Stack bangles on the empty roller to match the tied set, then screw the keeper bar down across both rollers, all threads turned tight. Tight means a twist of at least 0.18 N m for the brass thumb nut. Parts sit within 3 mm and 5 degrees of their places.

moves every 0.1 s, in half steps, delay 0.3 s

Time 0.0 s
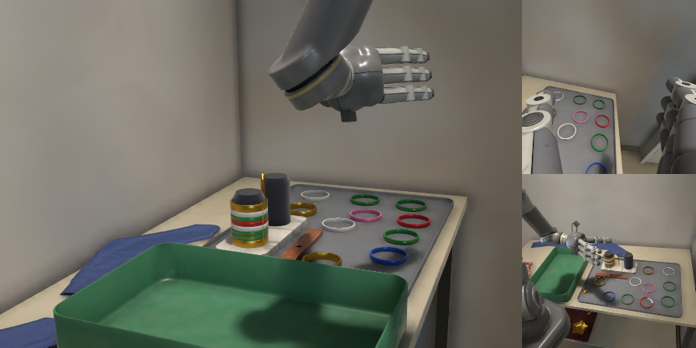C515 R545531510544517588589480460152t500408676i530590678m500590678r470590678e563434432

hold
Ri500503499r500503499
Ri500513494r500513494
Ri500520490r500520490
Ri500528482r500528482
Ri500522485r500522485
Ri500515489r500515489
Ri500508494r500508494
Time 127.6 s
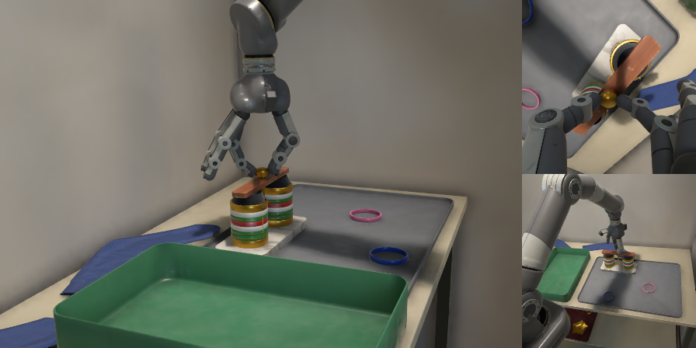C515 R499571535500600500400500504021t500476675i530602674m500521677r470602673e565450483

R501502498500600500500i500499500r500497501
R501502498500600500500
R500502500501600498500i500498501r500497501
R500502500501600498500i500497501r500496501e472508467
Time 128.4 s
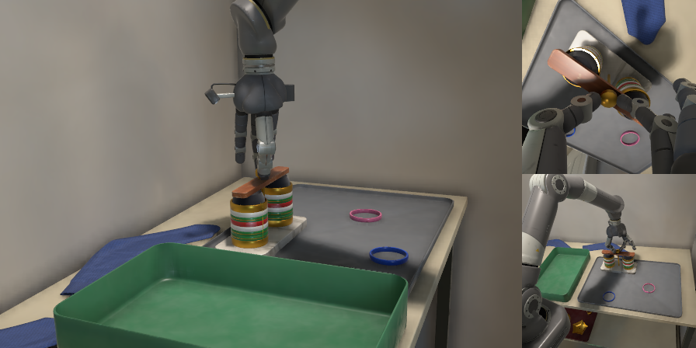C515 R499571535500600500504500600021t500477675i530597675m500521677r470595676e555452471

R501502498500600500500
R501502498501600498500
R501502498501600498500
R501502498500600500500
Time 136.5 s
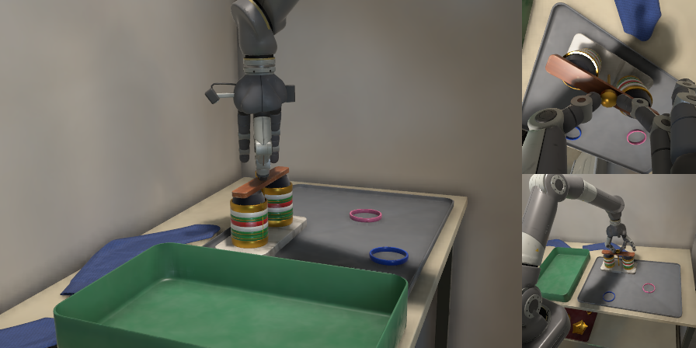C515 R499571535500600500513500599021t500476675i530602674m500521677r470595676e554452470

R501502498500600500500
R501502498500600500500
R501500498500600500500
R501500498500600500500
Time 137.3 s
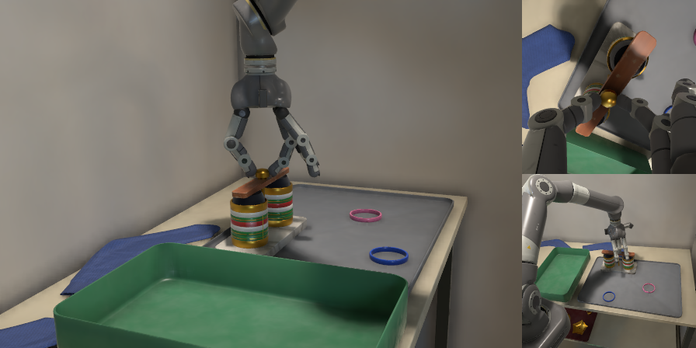C515 R499571535500600500599500487021t500476675i530602674m500520677r470595676e543460457

R500502500500592500500
R500502500500558500500
hold
R502502501
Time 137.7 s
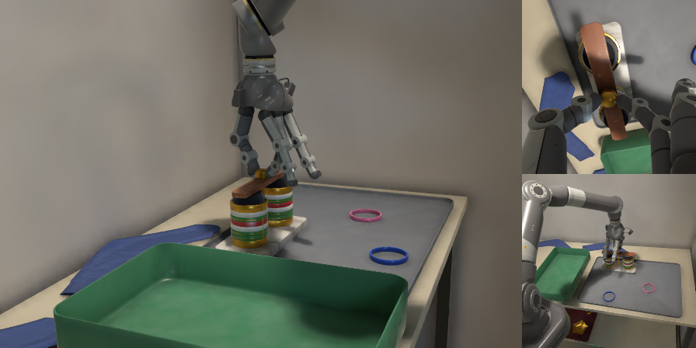C515 R499571535500600500562500421021t500476675i530602674m500521677r470595676e538467452

hold
Rt500511497i500505497m500483494
Rt500504499i500502499m500494498
R500502500500502500500t500499500i500501500m500501500
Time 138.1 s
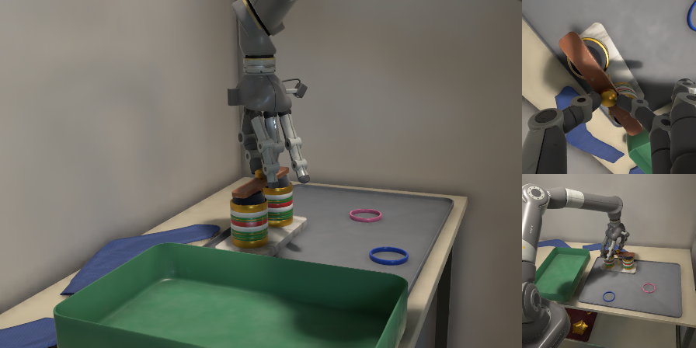C515 R499571535500600500548500412021t500476675i530602674m500520677r470595676e538467451

Rt500498500m500502500
R502502501500494500500t500497500m500503500
R502500501500462500500t500497500i500499501m500503500
R502498501500432500500t500497500i500503498m500504500r500505497
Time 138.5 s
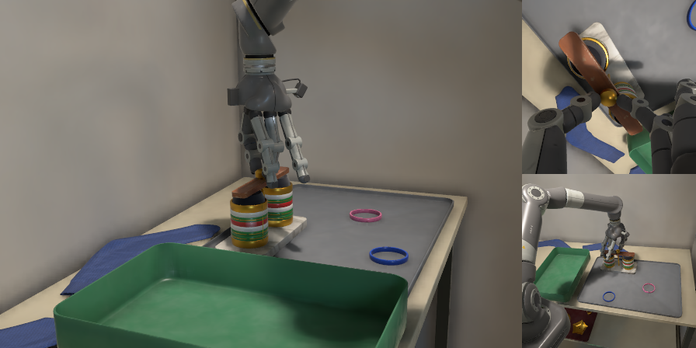C515 R499571535500600500547500412024t500475676i530603674m500522678r470595676e538467451

R502498501500420500500i500505497r500507497
R500500500500418500500i500513491r500517491
R500498500500418500500t500499500i500511493r500519489
R500500500500424500500i500514490m500501500r500518488
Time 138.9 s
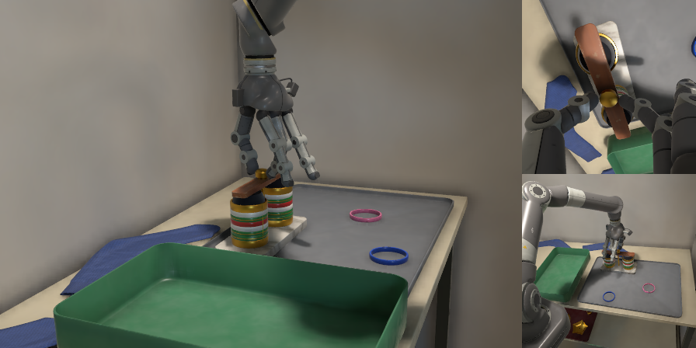C515 R499571535500600500580500440031t500472676i530603674m500526678r470598674e541463454

R500502500500454500500t500499500i500507494r500513490
R500506500i500507494r500508493
Ri500508493r500505496
Rr500503497
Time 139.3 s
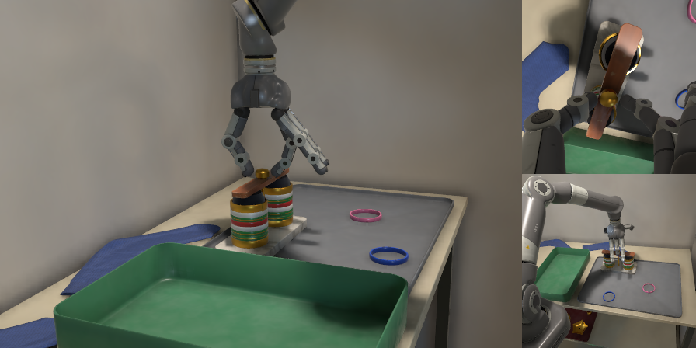C515 R499571535500600500599500488033t500471676i530617664m500527678r470619662e544459458

hold
hold
Rt500508500m500492500
Rt500512500m500489500
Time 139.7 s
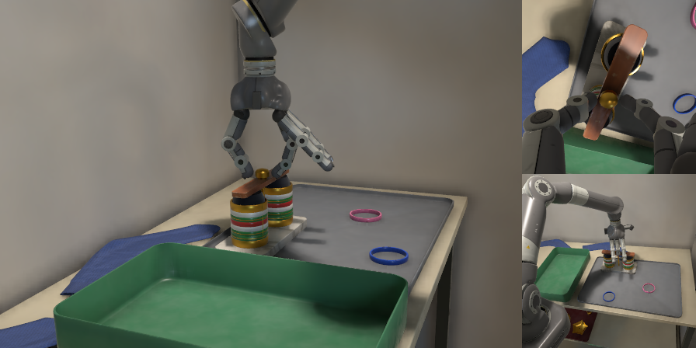C515 R499572535500600500599500489034t500470676i530624657m500527678r470622659e544460458

Rt500512500m500489500
Rt500503499i500499501m500495498r500505496
R502502501t500512494i500494505m500479490r500502498
R502504501500504500500t500521489i500493506m500466482r500498502
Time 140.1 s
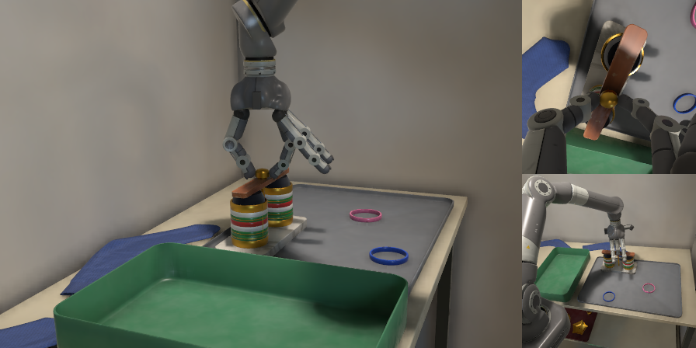C515 R499572535500600500599500488024t500476677i530624657m500523679r470619662e544460458

R500504500500526500500t500525488i500493506m500464481r500493505
R500502500500546500500t500526488i500492506m500463481r500493506
R500502500500534500500t500525489i500492506r500493505
Ri500492506r500492505
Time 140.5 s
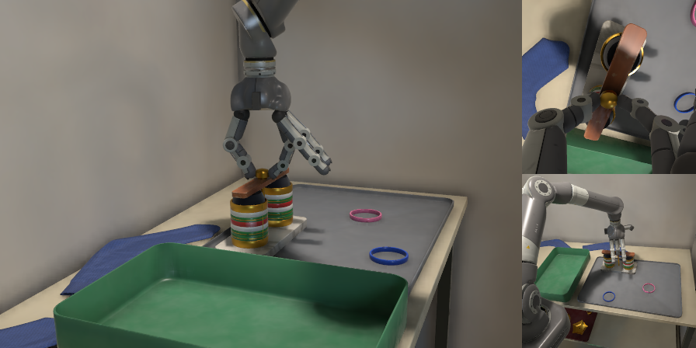C515 R499572535500600500598500480021t500477675i530618662m500521677r470617664e543460458

Ri500492505r500492505
R502500501500502500500i500492505r500493504
Rt500519493i500496502m500471488
Rt500507498i500503499m500490497r500501499
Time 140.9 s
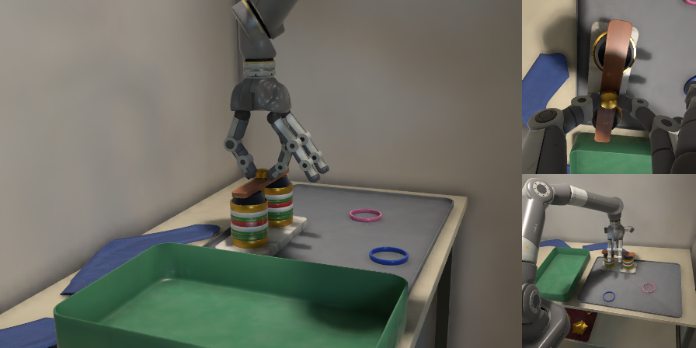C515 R499573535500600500594500466020t500477675i530610669m500521677r470607670e542462457

Rt500499500i500505497m500501500r500504498
Rt500498500m500502500
R502498501t500497500m500503500
R503476499t500496500i500501499m500503500
R502452497502500501500t500487500i500508494m500513500r500508494
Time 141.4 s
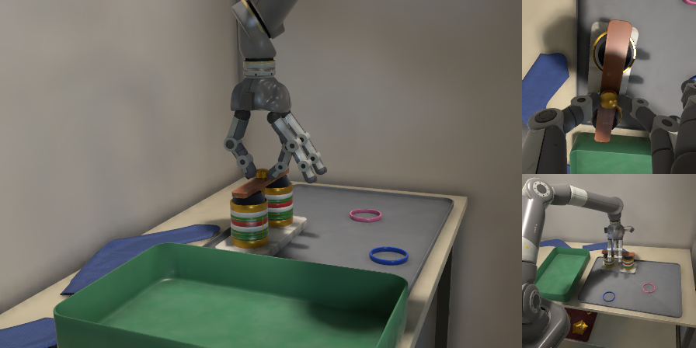C515 R499572535500600500594500465024t500475675i530609669m500522678r470607670e542462456

R512444489508500510500t500483500i500511492m500516500r500510492e523452462
R522450481514500519500t500486500i500512491r500511492
R536460468519500522500t500492500i500508493r500510492
R546468463520500523500r500507494
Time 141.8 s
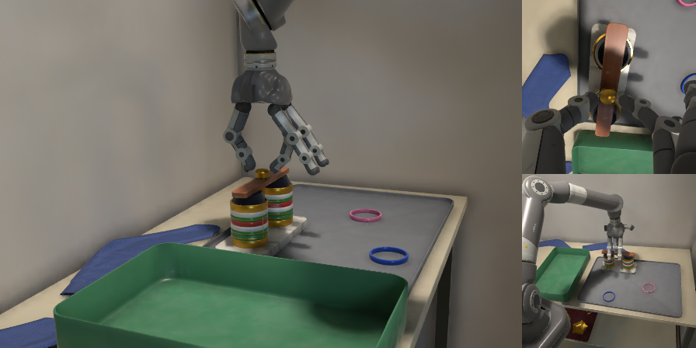C515 R499566534498600501594502465038t500468676i530613666m500529678r470611668e545455452

R551474460520500523500i500503497
R552476458519500522500i500505496r500504496
R549480463515500520500i500505496
R538486472512500515500i500504496r500505496
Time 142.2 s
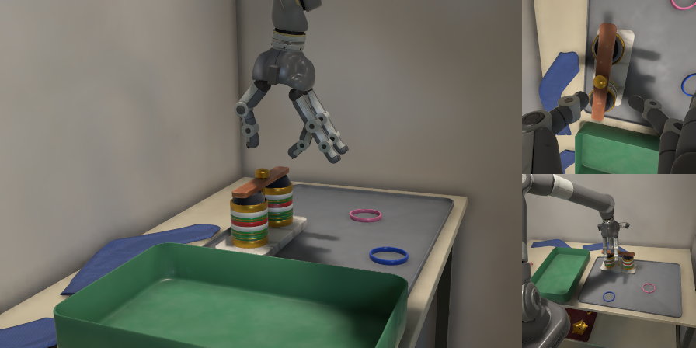C515 R506558529483598514592521467059t500458676i530621660m500540678r470621660e556441442

R520494485507500507500i500501499r500505496
Ri500501499
Ri500503497
Ri500503497
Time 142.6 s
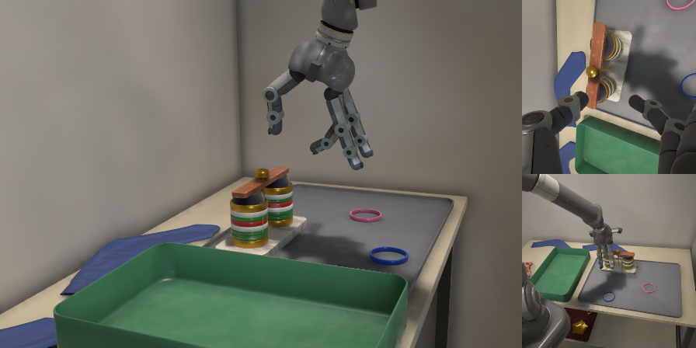C515 R517553521467591526587540471059t500458676i530623658m500540678r470622659e577425438

hold
hold
R500500500
hold
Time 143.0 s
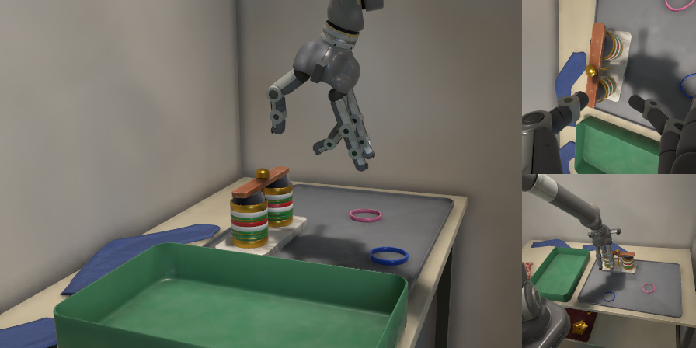C515 R517553520467591526587540471059t500458676i530622659m500540678r470623658e576426437

hold
hold
hold
hold
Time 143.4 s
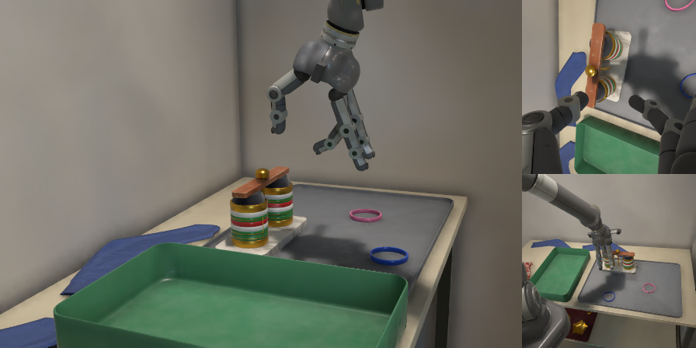C515 R517553520467591526587540471059t500458676i530622659m500540678r470623658e576426437

hold
hold
hold
hold
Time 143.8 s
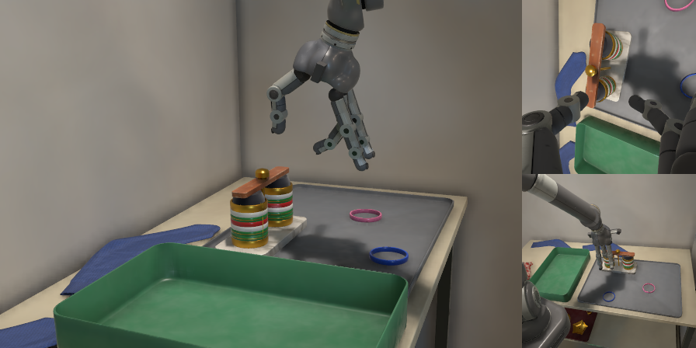C515 R517553520467591526587540471059t500458676i530622659m500540678r470623658e576426437

done
